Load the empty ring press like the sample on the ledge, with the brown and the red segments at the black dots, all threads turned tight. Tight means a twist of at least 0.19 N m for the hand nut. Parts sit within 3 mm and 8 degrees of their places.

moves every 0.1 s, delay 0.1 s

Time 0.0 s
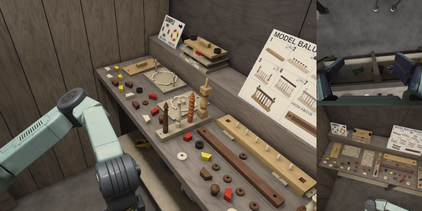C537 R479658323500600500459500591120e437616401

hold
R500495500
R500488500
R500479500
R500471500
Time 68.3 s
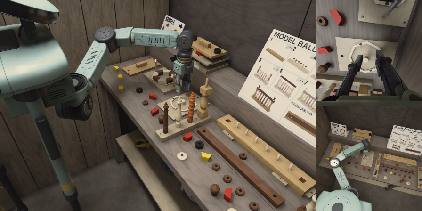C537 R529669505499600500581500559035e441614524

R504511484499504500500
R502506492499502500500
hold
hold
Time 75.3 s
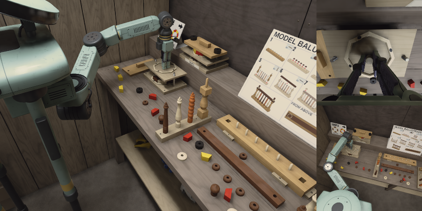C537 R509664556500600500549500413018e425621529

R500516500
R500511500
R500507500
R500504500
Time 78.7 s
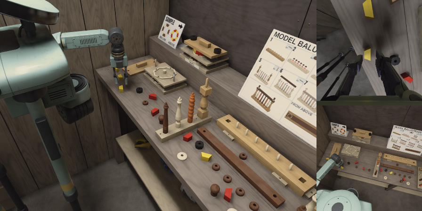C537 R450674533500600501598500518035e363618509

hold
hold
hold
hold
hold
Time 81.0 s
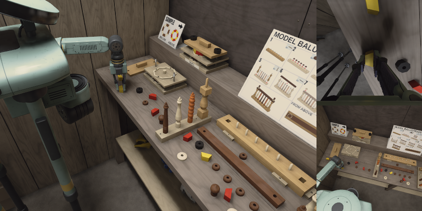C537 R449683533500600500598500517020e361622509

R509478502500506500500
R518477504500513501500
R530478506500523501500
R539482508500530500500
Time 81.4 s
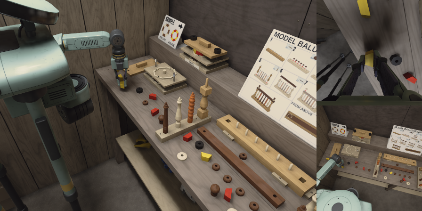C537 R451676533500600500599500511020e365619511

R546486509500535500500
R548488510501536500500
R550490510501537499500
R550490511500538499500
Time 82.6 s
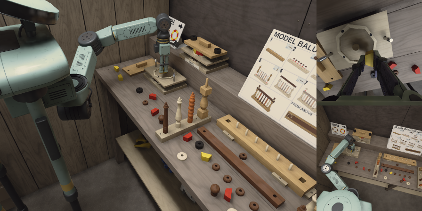C537 R507661545500600500521500402020e421621529

R505499501
R502499501500501499500
hold
hold
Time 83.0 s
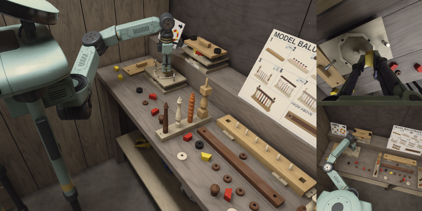C537 R510661546500600501514501401020e424621529

R500507500
R501513501499500500500
R501516501
R500514500
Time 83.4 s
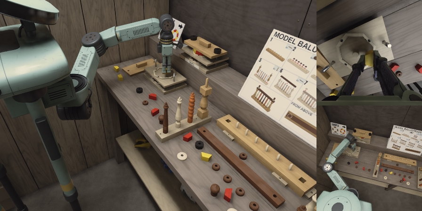C537 R510663546500600501514501401020e424622530

R500511499
R500508500
R500506500
R500504500
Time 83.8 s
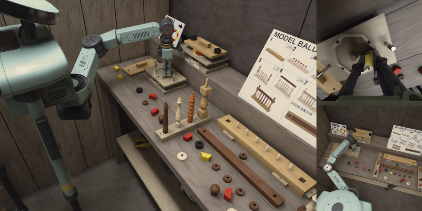C537 R511668546500600500513500401020e423625530

R500502500
hold
hold
R500500500500500500510
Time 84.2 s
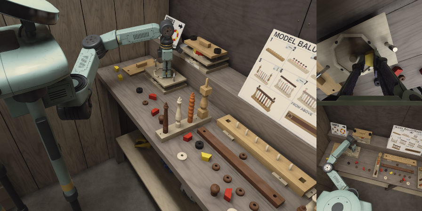C537 R510670546500600500513500401020e423625530

R500500500500500500509
hold
hold
R500499500
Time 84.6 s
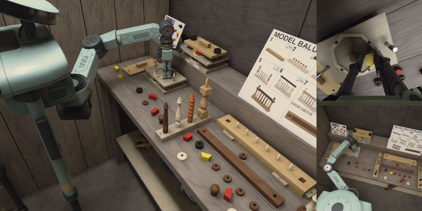C537 R510670546500600500513500401030e423625531

R500493500
R500485498500501500500
R500477490500502500500
R500472479500504500500
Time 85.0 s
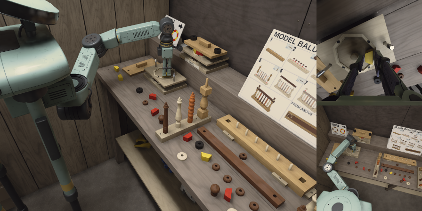C537 R510665545500600500513500401029e423624530

R503473466500506500500e504489497
R507474455500506500500
R512478449500506500500
R514480446500506501500
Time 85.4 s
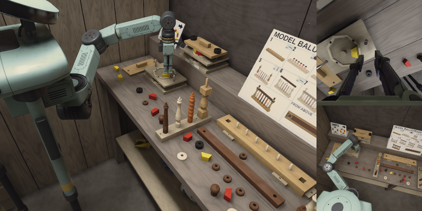C537 R513654530501600500505500400029e424619529

R515482447499506501500
R515482446499506500500
R515482446499506500500
R516482445500506500506
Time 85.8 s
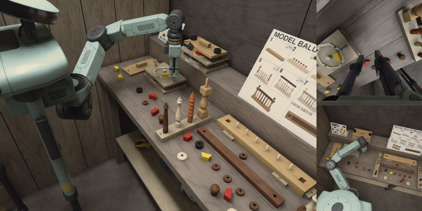C537 R519646507500600500496500400029e433612525

R516483447500506500500
R516484446499506500500
R516484446499506500500
R516485446500506500500
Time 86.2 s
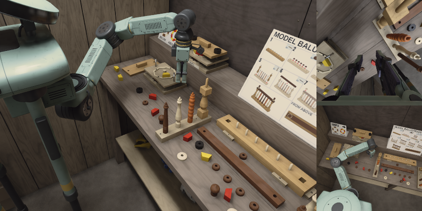C537 R525640486500600500488500401035e445606519

R516489445499506500500
R516494446499505499500
R515500447500505499500
R515506447500506500500
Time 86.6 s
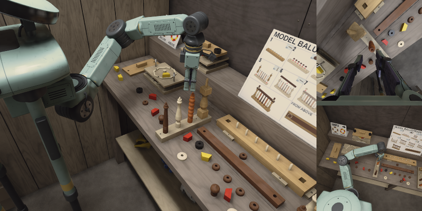C537 R532635463500600500480500402035e459601509

R513517453499505500500e530508482
R512528457499504499500e533523487
R510536459500504499500e532526488
R510540460500504500500
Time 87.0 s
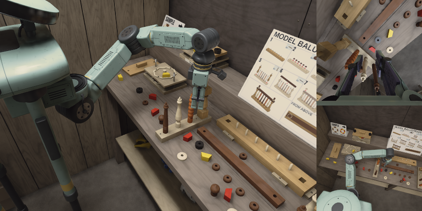C537 R537641442500600500473500404035e473604501

R509542461499504500500
R509542462499504499500
R508540465500504499500
R507537468500503500500
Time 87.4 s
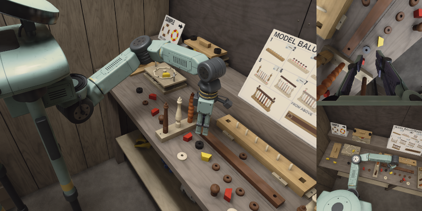C537 R542661424500600500466500406035e484612494

R506530474499502500500
R505522481499502499500
R503514488
R502508493
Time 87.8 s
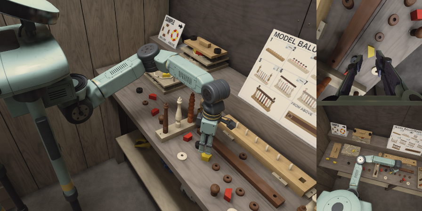C537 R544672414500600500463500407035e491618487

R501503497
hold
hold
hold
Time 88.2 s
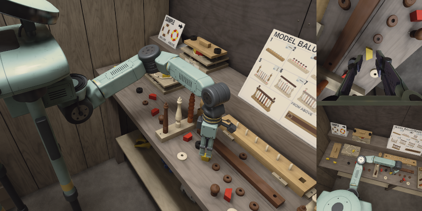C537 R545674412501600500463500407035e492619486

R501507500
R501514500500499501500
R500517500
R500516500
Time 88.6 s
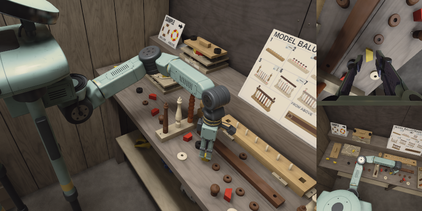C537 R545677412500600500463500407035e493620486

R500512500
R500508500500500500465
R500504500
R500502500
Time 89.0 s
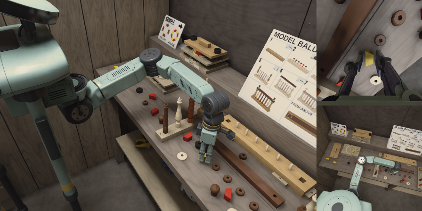C537 R545682412500600500464500407034e493622486

R500501500
hold
hold
R500493500
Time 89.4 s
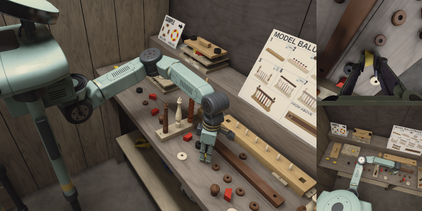C537 R545683412500600500464500407020e493623486

R500485501
R499473507500502500500
R498465514500504500500
R497458523500506500500
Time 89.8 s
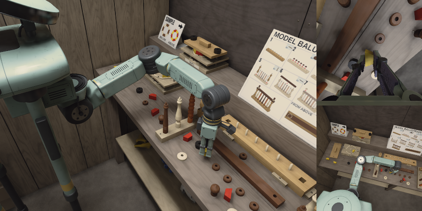C537 R545675414500600500462500408020e492620487

R496456530500508500500
R495455536500509500500
R495455538500509500500
R495456539501509501500
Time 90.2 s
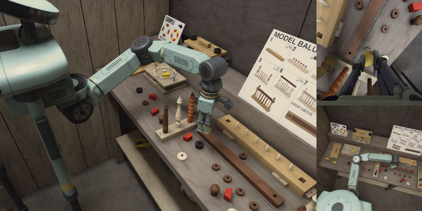C537 R543656427501600499452500412020e485613493

R494457540501510501500
R494459541501511500500
R493463543500511500500
R492474544500510501500e483500516
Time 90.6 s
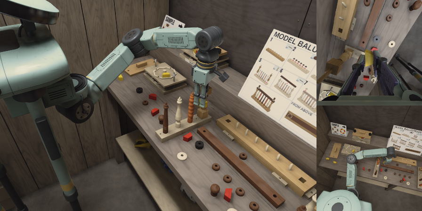C537 R541640442500600500440500420020e476607500

R491484548500509501500
R490496553501510500500
R489503557501511500500
R489509558501511500500e468504524
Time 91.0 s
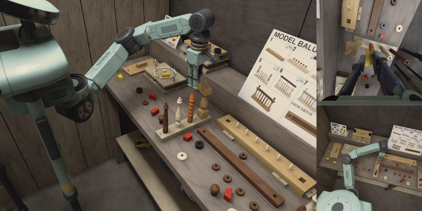C537 R537632462500600499429500429020e468608508

R490512556500510500500e468503521
R490514555500510500500e470505519
R490516556500511500500e470503516
R490516557501511500500e473505514
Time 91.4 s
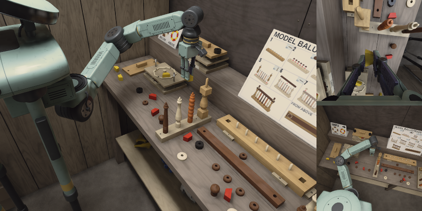C537 R532637486500600499419500441020e455611517

R490516556501511500500e479510513
R491516556501511500500e480509511
R491516555500511500500e480502508
R490515555500511500500e483504507
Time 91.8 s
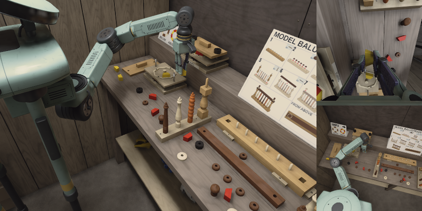C537 R527645513500600499410500457020e444614523

R490516555501511500500
R491518555501511500500
R492518554501511500500
R492518549501510499500
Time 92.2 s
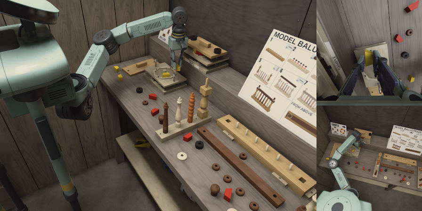C537 R523652537499600499404499472020e438618526

R493518544501509499500
R494515535501507500500
R496512526501505500500
R498507515501503500500
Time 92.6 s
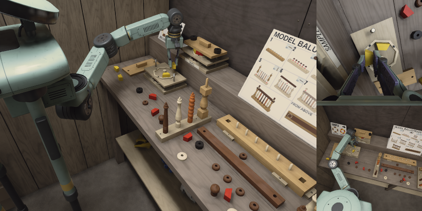C537 R520659555500600499401500484020e438622528

R499504508500502500500
R500501503
hold
hold
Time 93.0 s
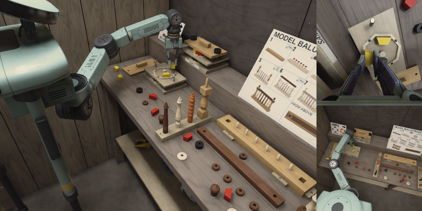C537 R520660558500600499401500487020e438624528

R500500500
R500501500
R500507501501500500500
R500514501
R500516500
